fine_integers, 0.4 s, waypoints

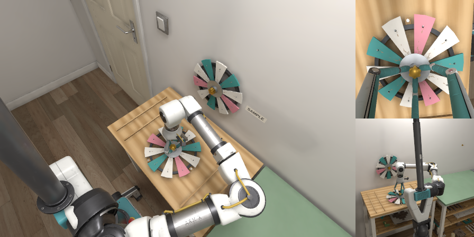R 479 -27 46, 0 0 -100, -76 65 0, 27, tips 0 -20 198, 18 9 199, -17 11 199. Camera 223 -313 867, 40 39 -83, 71 -71 1
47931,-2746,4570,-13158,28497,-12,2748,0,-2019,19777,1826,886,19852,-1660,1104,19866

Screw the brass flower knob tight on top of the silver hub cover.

47916,-2788,4663,-7960,30379,24,1259,0,-335,19218,-931,-171,18795,658,-782,18762
